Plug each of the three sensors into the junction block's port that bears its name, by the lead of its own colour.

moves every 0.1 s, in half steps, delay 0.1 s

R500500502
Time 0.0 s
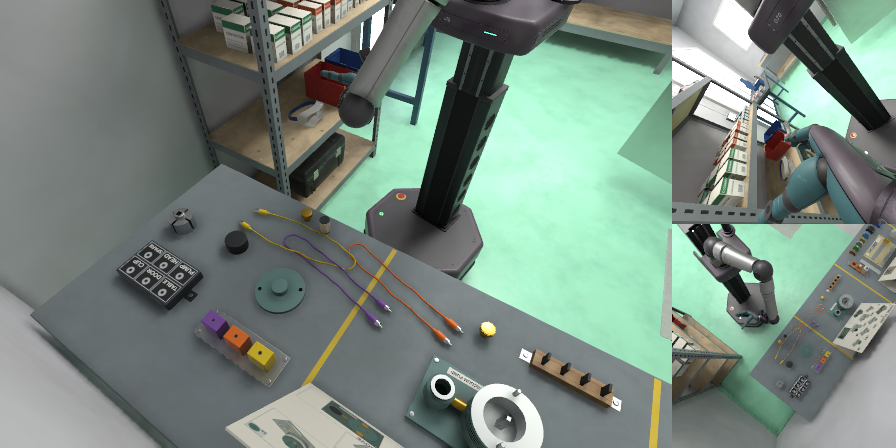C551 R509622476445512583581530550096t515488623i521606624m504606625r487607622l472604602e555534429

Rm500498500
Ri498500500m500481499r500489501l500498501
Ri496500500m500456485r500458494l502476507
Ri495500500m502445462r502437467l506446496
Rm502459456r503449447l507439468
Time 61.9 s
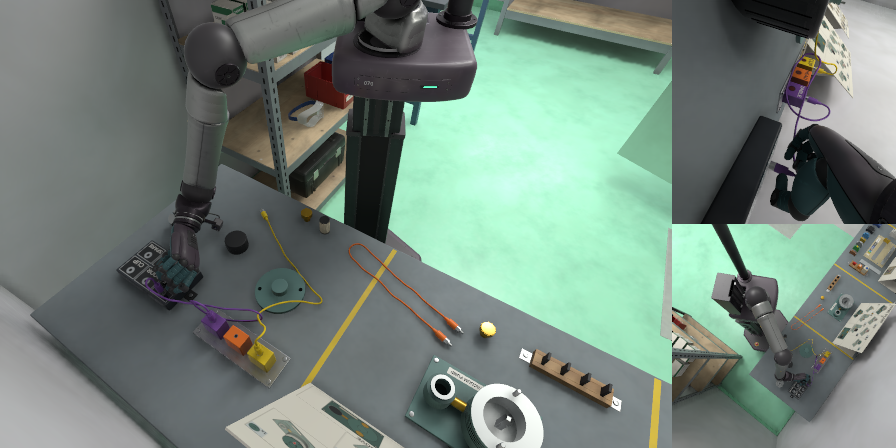C551 R407676351432538437566496425011t517529606i517566607m506543574r490540566l479539559e453572398

R523438519
R517434517506494494500
R515442517517480483500
R517456521528468474500
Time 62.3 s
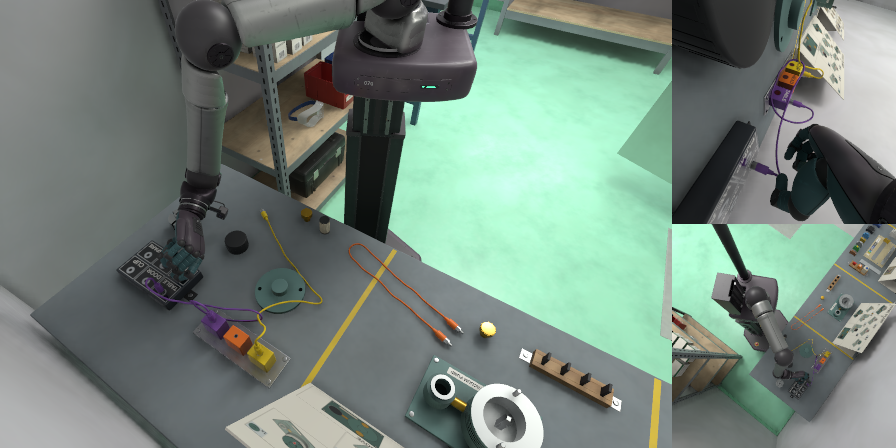C551 R411668355432539437567496426011t517529606i517566607m506543574r490540566l479539559e453563397

R522468527536460470500
R526476534540458470500
R530480538542458473500
R536484540542458473500
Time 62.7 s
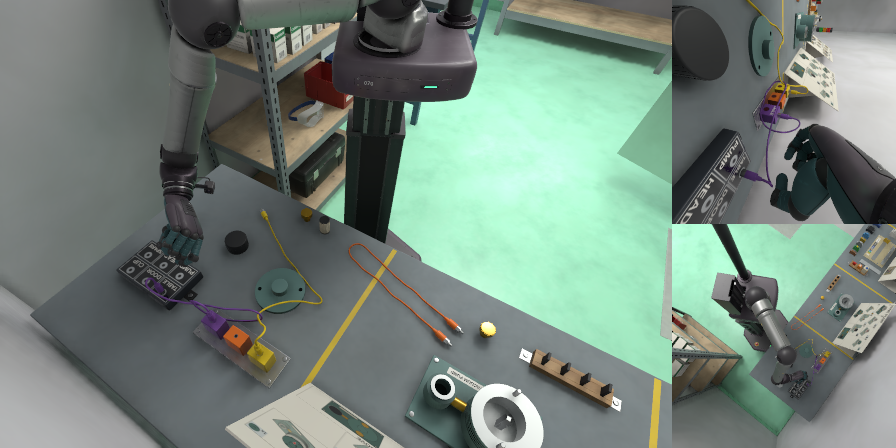C551 R415662359453559435580497440011t517529606i517566607m506543574r490540566l479539559e455553393

R537486542544458477500
R539490543545458479500
R539492543547458483500
R543494543549458485500
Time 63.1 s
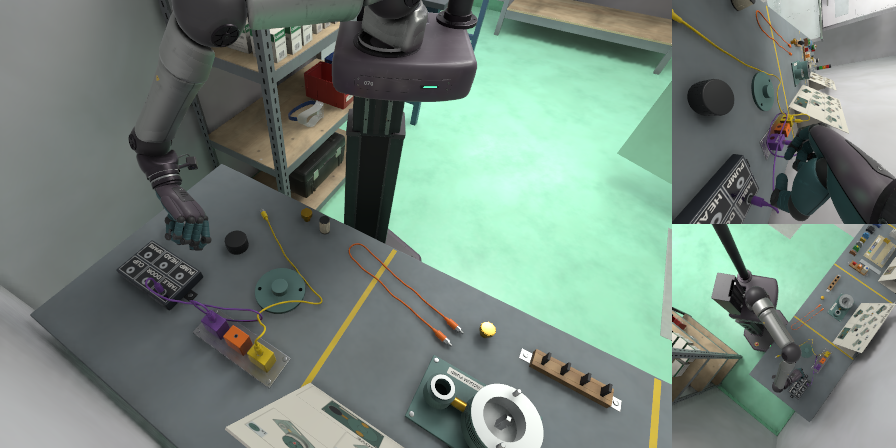C551 R421661366478579443592498460011t517529606i517566607m506543574r490540566l479539559e459551388

R545496543549456487500
R547500543549456491500
R547502543549458493500
R549506543550458497500
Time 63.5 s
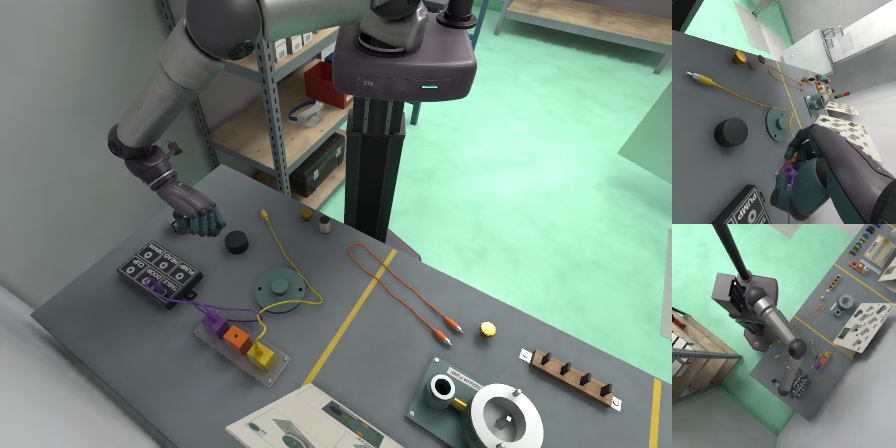C551 R429661373496593465599498484011t517529606i517566607m506543574r490540566l479539559e465552380

R549508543550458501500
R551512543550458503500
R553514547550458505500
R553518547550458509500
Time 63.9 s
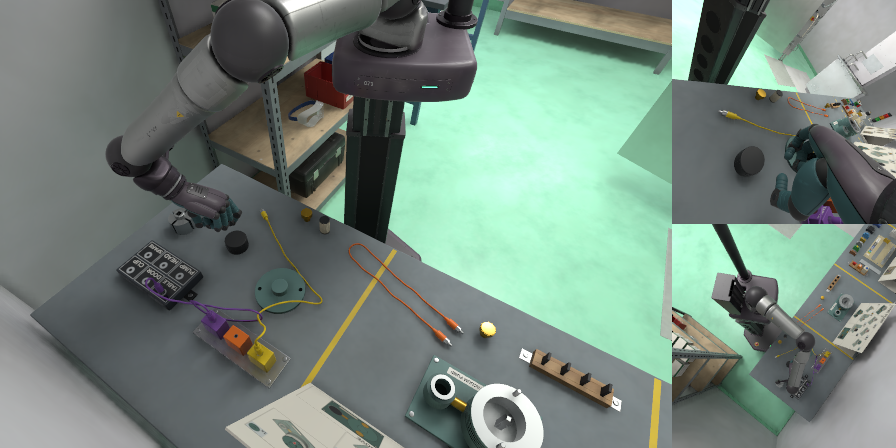C551 R437663382502600492600499508011t517529606i517566607m506543574r490540566l479539559e476555370

R555522548547456511500
R555528548547456515500
R555534550547458517500
R553544551545458521500
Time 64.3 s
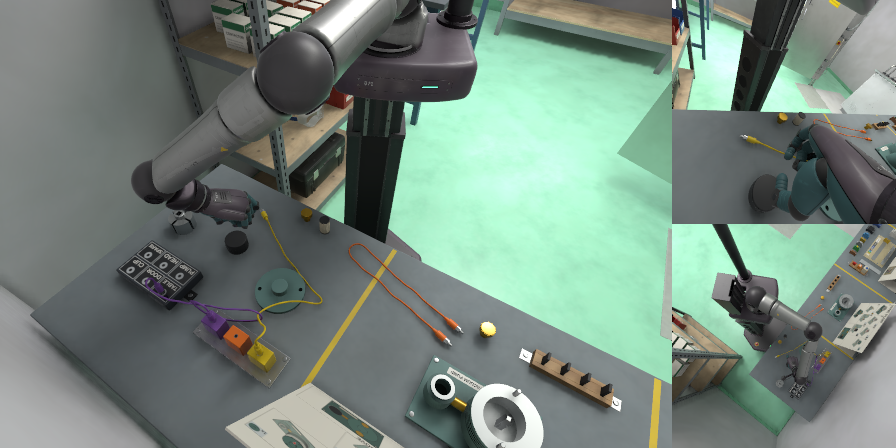C551 R446666390494598519595499532011t517529606i517566607m506543574r490540566l479539560e491562360

R551556553543460523500
R541564549533466520500
R528564540521478513500
R514552529
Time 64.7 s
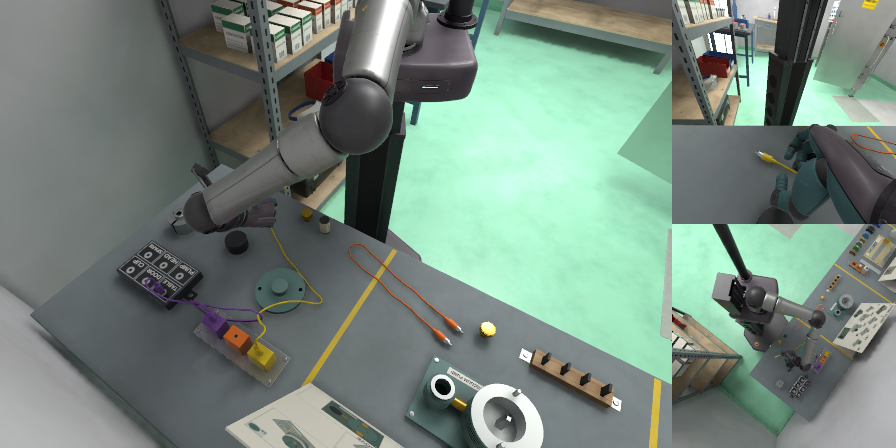C551 R453675399476589539585500553011t517529606i517566607m506543574r490540566l479539560e510574355

R505532516
hold
hold
hold
